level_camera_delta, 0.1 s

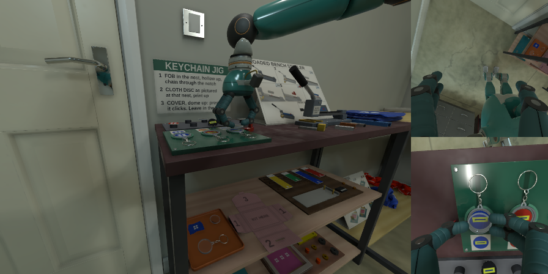R 89 73 396, 0 100 0, -93 0 -38, 31, tips 0 -25 129, 12 22 130, -12 23 131. L -359 -174 -67, 0 100 0, 70 0 72, 126, tips 0 75 145, 12 -74 147, -12 -74 147. Base. Head -46 15. Camera 98, 0 25 97, 100 0 0

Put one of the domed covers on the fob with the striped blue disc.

R499502500500500500485t500503499i500498499m500497499 L500500500 B500500500 E501500
